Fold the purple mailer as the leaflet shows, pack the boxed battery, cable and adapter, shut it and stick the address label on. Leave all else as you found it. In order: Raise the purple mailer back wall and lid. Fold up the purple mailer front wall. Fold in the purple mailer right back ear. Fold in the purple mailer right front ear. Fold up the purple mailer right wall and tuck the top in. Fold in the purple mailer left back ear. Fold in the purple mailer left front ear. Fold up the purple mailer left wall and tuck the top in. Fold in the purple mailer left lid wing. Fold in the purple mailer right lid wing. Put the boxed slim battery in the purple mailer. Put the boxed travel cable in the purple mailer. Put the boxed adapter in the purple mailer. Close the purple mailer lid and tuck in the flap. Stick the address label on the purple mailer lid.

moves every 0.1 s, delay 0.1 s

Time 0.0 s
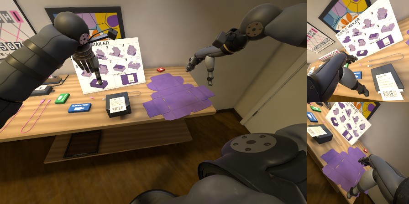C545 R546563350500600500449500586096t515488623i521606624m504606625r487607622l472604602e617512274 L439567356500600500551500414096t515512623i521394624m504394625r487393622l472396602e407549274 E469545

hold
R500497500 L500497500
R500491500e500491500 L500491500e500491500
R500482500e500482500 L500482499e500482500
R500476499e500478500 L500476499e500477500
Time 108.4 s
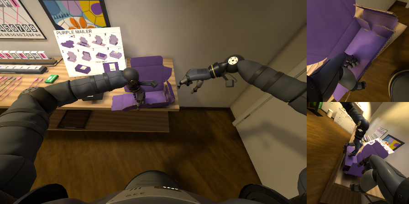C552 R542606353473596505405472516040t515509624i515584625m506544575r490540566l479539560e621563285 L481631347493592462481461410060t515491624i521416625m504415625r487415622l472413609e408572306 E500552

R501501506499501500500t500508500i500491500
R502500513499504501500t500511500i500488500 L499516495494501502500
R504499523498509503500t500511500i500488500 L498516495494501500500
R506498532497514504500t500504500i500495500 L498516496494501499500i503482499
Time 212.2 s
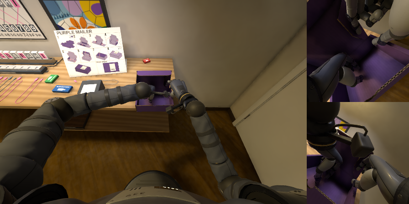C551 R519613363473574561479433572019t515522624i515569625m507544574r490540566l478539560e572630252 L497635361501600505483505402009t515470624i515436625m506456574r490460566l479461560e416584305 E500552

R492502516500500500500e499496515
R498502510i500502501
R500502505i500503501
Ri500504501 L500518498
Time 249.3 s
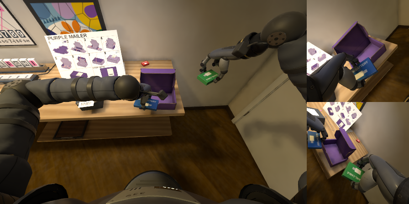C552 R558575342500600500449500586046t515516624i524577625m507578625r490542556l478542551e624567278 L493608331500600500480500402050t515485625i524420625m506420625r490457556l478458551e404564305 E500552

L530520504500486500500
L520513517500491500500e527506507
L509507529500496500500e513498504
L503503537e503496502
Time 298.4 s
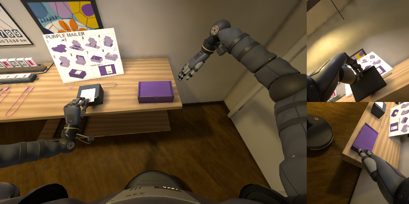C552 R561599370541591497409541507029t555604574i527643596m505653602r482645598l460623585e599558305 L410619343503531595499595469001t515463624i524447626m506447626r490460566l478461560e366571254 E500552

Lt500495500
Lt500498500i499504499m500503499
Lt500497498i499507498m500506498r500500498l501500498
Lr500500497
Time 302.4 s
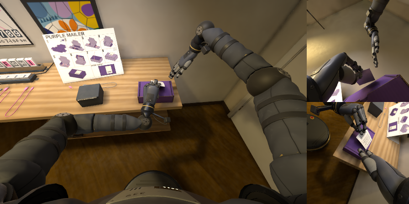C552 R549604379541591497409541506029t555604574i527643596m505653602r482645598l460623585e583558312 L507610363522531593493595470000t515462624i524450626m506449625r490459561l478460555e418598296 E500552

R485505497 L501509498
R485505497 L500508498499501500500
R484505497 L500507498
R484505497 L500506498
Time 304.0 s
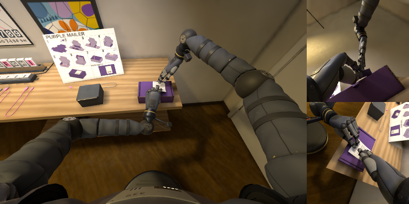C552 R533610376541591497409541506029t555604574i527643596m505653602r482645598l460623585e578561313 L508617361521531593493595469000t515462624i524450626m506449625r490459561l478460555e420601294 E500552

R500505500 L503499499500497500500
R500506500 L502500499500497500500
R500508499 L502500499
R500510499 L502500499500499500500
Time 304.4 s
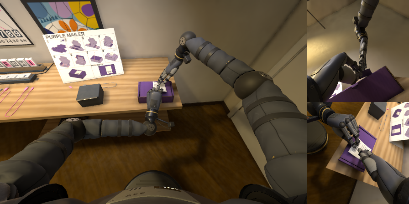C552 R533613376541591497409541506029t555604574i527643596m505653602r482645598l460623585e577563313 L509617361517531593494595469000t515462624i524450626m506449625r490459561l478460555e423603294 E500552

R500511500
R500512500m500499501 L500500500
R500512500m499499502
R500512500m498500501
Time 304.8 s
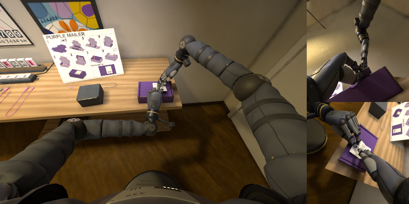C552 R533616377538592498408538506030t555604574i527643596m506655600r482645598l460623585e578565313 L509617361517531593495595469000t515463624i524450626m506450625r490459561l478460555e423603295 E500552

Rm498498502
Rm497497504
hold
hold
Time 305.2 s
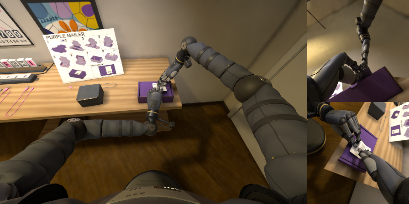C552 R533617377537593499407537506030t555604574i527643596m506655600r482645598l460623585e578566313 L509617361517531593495595469000t515463624i524450626m506450625r490459561l478460555e423603295 E500552

Rm496497504 Lt500497500i500501500
Lt500499500i500499500
Lt500502500i500498500m500498500
Rm495498502 L499500501t500503499i500497500m500496500
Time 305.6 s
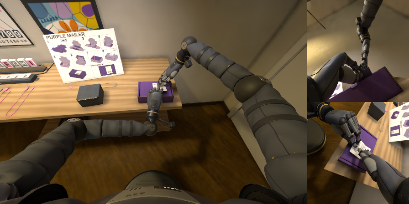C552 R533616377536593499407536506030t555604574i527643596m506654601r482645598l460623585e579566313 L509616361517531593495595469000t514464625i524450625m506450624r490459561l478460555e423603295 E500552

Lt500503499i501494500m500495500
Lt500505499i500492499m500491500r500500501l500500501
Rm495496504 Lt500505500i500488501r500500502l500500502
Lt501505500i500491500m500494501r500501503
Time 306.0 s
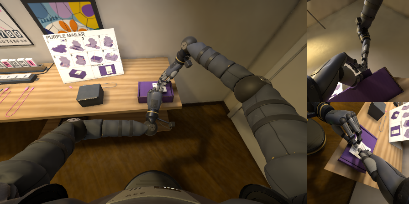C552 R533617377536593499407536506030t555604574i527643596m505655600r482645598l460623585e579566313 L509616361517531594495595469010t514469624i523446625m506443624r490459561l478460555e423603295 E500552

Rm495495505 Lr500501503l500500502
Lr500500502l500500502
Rm495495505 Lr500500502
Rm496495506
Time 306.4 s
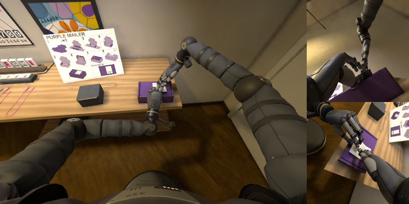C552 R533617377536593499407536506030t555604574i527643596m504654601r482645598l460623585e579566313 L509616361517531594495595470017t515471624i524438625m506439625r490460565l478460558e423603295 E500552

L500501500t500503501
Lt500504501l501501501
Rm496495506 L499500501
hold
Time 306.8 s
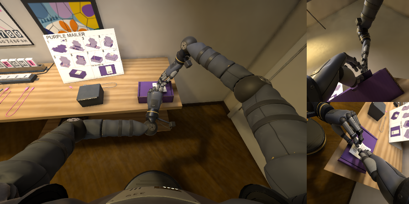C552 R533616377536593499407536506030t555604574i527643596m504654601r482645598l460623585e579566313 L509615361517531593494595469019t515473625i524438625m506439625r490460566l479461559e423603295 E500552

L499500501t501501500
L500500501
Rm496496505
L500500501t500499500
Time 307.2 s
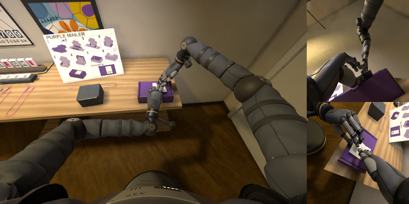C552 R533616377536593499407536506030t555604574i527643596m504654602r482645598l460623585e579566313 L509615361517531593494595469020t515474625i524438625m506439625r490460566l479461559e423603295 E500552

Rm496497504 Lt500498500
Rm496495505
Rm496495505 Lt501497499
L499501502t500497500
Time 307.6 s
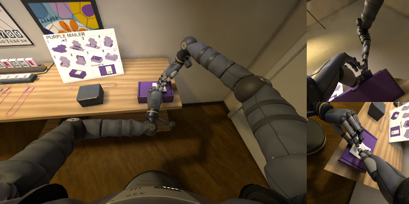C552 R533616377536593499407536506029t555604574i527643596m504654602r482645598l460623585e579566313 L509615361517531593494595469019t515472625i524438625m506439625r490460566l479461559e423603295 E500552

Lt500496500
hold
Rm496497502
Rm496497502 L499502504
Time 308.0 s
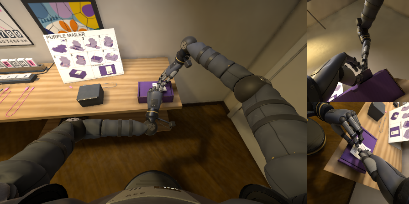C552 R533616377536593499407536506029t555604574i527643596m504652603r482645598l460623585e579566313 L509615361517531593495595469015t515468625i524438625m506439625r490460566l479461559e423603295 E500552

Rm496497501
Rm497498500
Rm497499499
Rm497497501
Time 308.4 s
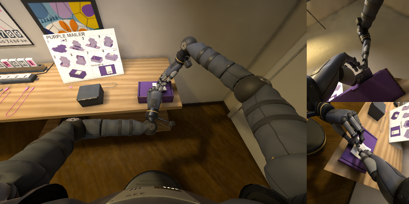C552 R533617377536593499407536506030t555604574i527643596m504654599r482645598l460623585e578566313 L509615362517531593495595469015t515468625i524438625m506439625r490460566l479461559e423603295 E500552

Rm497500499
Rm497500499 L500501501
Rm497496506 L500501499e500498502
Rm497495507 L500501496
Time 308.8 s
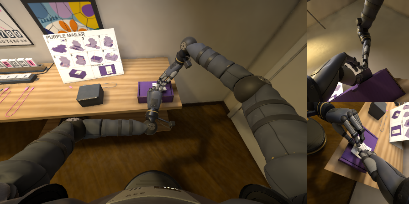C552 R533617377537593499407537506031t555604574i527643596m504656596r482645598l460623585e578566313 L509615361517531593494595469015t515468625i524438625m506439625r490460566l479461559e423603295 E500552

Rm497494508 L499501494
Rm497494508 L499502492
Rm498494508 L499501490
Rm498494508 L498501488
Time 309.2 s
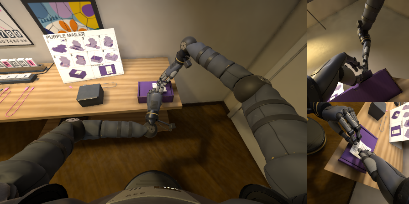C552 R533617377537593499407537506030t555604574i527643596m504655599r482645598l460623585e578566313 L509615358517531593495595469015t515468625i524438625m506439625r490460566l479461559e422603295 E500552

Rm498493508 L496501486
Rm498494507 L495501487501500500500
Rm498494507 L496501490
Rm498494507 L498501495
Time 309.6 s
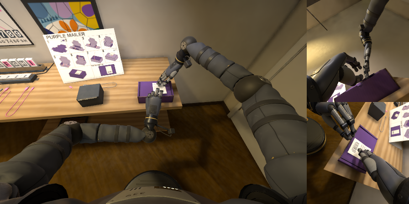C552 R533617377536593499407536506030t555604574i527643596m504655600r482645598l460623585e578566313 L508615352517530594494595470015t515468625i524438625m506439625r490460566l479461559e420604292 E500552

Rm498493508 Le500498502
L500501501
hold
Rm498492509
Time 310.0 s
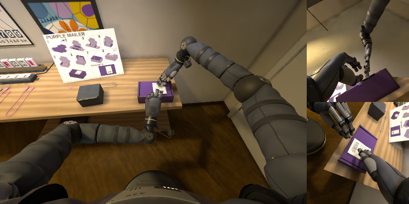C552 R533616377536593499407536506030t555604574i527643596m504654601r482645598l460623585e578566313 L507615350517530594494595470015t515468625i524438625m506439625r490460566l479461559e419604292 E500552

hold
R502508500 L498500502t500505500i500495500m500495500
R502504500m499492508 L494499501t500513500i500487500m500486500
R502498500 L487497500t500521500i500479500m500479500
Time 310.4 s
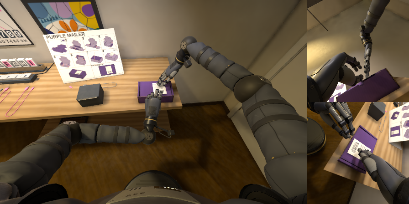C552 R533616377536593499407536506030t555604574i527643596m504654601r482645598l460623585e579566313 L506615350517530594494595470024t515473625i524433625m506433625r490460566l479461559e418604292 E500552

R501493500m499492508 L480495499t500523500i500477500m500477500
R502489499 L475493497
R502490497m500496505 L472491496e473488495
R500494497m501503497 L471491496i500498500e473486495
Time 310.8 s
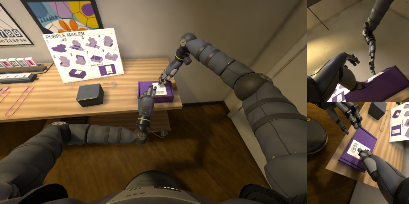C552 R533612376540592498409540506026t555604574i527643596m503646609r482645598l460623585e578563313 L496612349517531594495595470069t515495625i524411625m506411625r490460566l479461559e408600289 E500552

R500497497m501506494 L471491497
R500498497m501506494 L471492497
R500498496m501504496 L471492497
R500499496 L471491496
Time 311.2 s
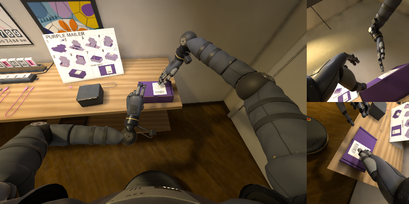C552 R534611375541591497409541506029t555604574i527643596m504653603r482645598l460623585e579563313 L485608347517531594494595470070t515496625i524410625m506411625r490460566l479461559e399596286 E500552

R500499496 L472491496e475484489
R500499495m500500499 L473492497e478483490
R500500491m500500499 L478494498
R501503488m500499500 L484496498
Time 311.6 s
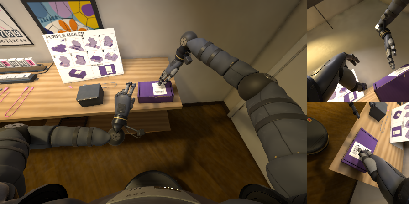C552 R533611372541591498409541506028t555604574i527643596m504651605r482645598l460623585e581563312 L473605346517531594494595470070t515496625i524410625m506411625r490460566l479461559e389590281 E500552

R501507488m500503496 L492498499
R501511490e509504496 L498499500
R500514495m500505494
R500513499 L500500500
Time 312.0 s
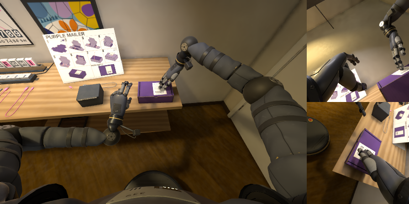C552 R534614368541591498409541506028t555604574i527643596m504650607r482645598l460623585e585565310 L470604346517530594494595470070t515496625i524410625m506411625r490460566l479461559e385587279 E500552

R500512499m500504495
Rm500504495
R499506500m500503495
R498500499m501503495
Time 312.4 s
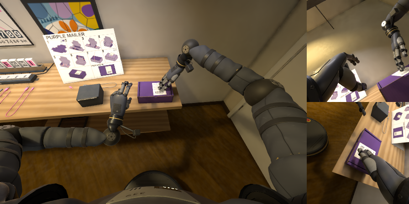C552 R534616368538593499408538507028t555604574i527643596m504652605r482645598l460623585e586567310 L470604346517530594494595470070t515496625i524410625m506411625r490460566l479461559e385587280 E500552

R498492495m501503494
R498487489m501503494
R500490483m500500498
R501497481m500499500
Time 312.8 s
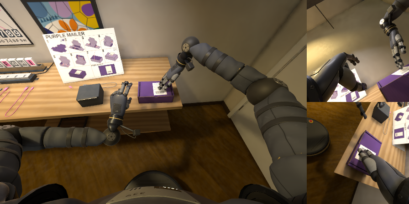C552 R534612363540592498409540506029t555604574i527643596m505652604r482645598l460623585e589565309 L470604346517530594495595470070t515496625i524410625m506411625r490460566l479461559e385587279 E500552

R501506486
R500512493m500503496
R500514497
R500513499m500505494
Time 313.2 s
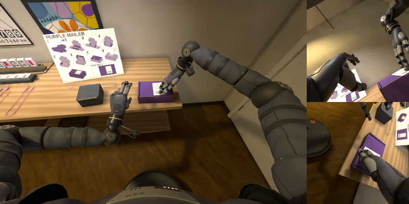C552 R534615360540592498409540506027t555604574i527643596m505650607r482645598l460623585e592568307 L470604346517530594495595470070t515496625i524410625m506411625r490460566l479461559e385587279 E500552

R500512499m500504494
R500511500m500504494
Rm500504494
R498509500498499496500m500504494
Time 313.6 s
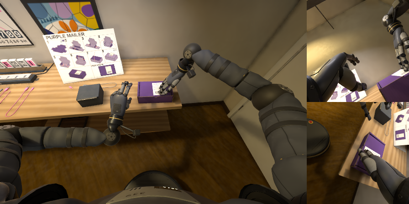C552 R534616360537593499407537507028t555604574i527643596m505652605r482645598l460623585e592569307 L470604346517530594494595470070t515496625i524410625m506411625r490460566l479461559e385587279 E500552

Rm500503494
Rm500502496
Rm500498500
Rm500501496
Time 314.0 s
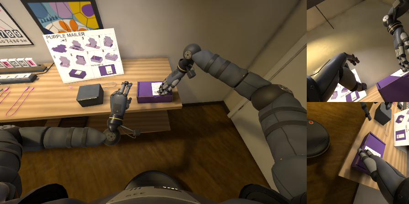C552 R534617360537593498407537506030t555604574i527643596m504655601r482645598l460623585e592569307 L470604346517530594494595470070t515496625i524410625m506411625r490460566l479461559e385587279 E500552

Rm500500497
Rm501501496
Rm501500498 L500500500
Rm501500500 L500500499
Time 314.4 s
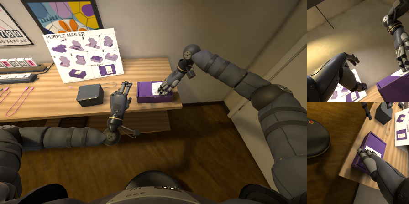C552 R534617360538592498408538506030t555604574i527643596m504655596r482645598l460623585e592569306 L470604346517530594494595470070t515496625i524410625m506411625r490460566l479461559e385587279 E500552

L499500500
Rm501499503
Rm501499503
Rm501498504
R499502500m501498504
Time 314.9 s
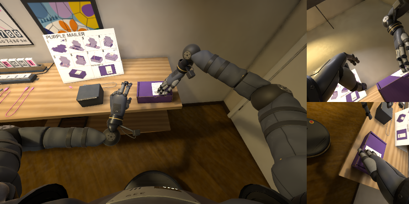C552 R534617360538592498408538506031t555604574i527643596m504656597r482645598l460623585e592569307 L470604345517530594494595470070t515496625i524410625m506411625r490460566l479461559e385587279 E500552

R500498500m501498504
R501492500m501498504
R503484500
R513479500m501498504e507485500
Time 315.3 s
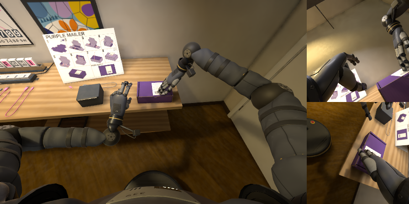C552 R534615359540592497408540505030t555604574i527643596m505654600r482645598l460623585e592568306 L470604345517530594495595470070t515496625i524410625m506411625r490460566l479461559e385587279 E500552

R525478501m500499501
R536479502
R542479502
R546479502m499499500
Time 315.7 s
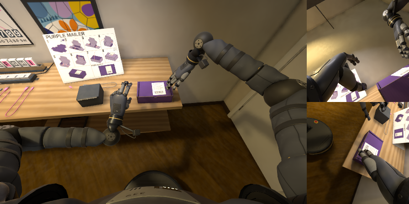C552 R546605360540591498409541505028t555604574i527643596m505651605r482645598l460623585e598563305 L470604345517530594495595470070t515496625i524410625m506411625r490460566l479461559e385587279 E500552

R546479502m499499500
R545480502m500504495 L500500499
R544481502
R538484502
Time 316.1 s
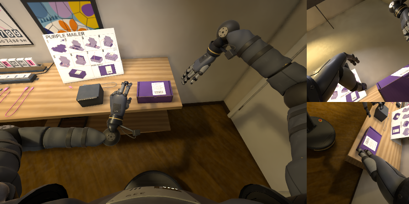C552 R566596361540591498409540505027t555604574i527643596m504649608r482645598l460623585e607559299 L470604345517530594495595470070t515496625i524410625m506411625r490460566l479461559e385587279 E500552

R528488502
R516493501m500499500
R506497500
Rm500503496
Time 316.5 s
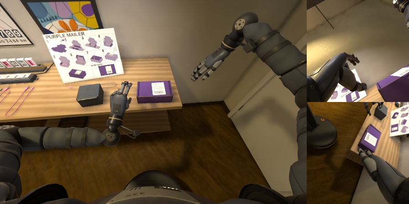C552 R576592361540591497409540505027t555604574i527643596m505649608r482645598l460623585e611556296 L470604345517530594494595470070t515496625i524410625m506411625r490460566l479461559e385587279 E500552

hold
Rm500506493
hold
hold
hold
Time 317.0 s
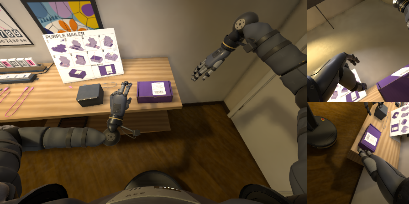C552 R576592361541591497409541505028t555604574i527643596m505650606r482645598l460623585e611556296 L470604345517530594495595470070t515496625i524410625m506411625r490460566l479461559e385587279 E500552

Rm500499500
Rm500503496
hold
hold
hold
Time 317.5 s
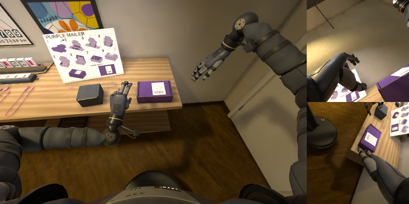C552 R576592361541591497409541505028t555604574i527643596m505650606r482645598l460623585e611556296 L470604345517530594495595470070t515496625i524410625m506411625r490460566l479461559e385587279 E500552

hold
Rm500499500
Rm500503496
hold
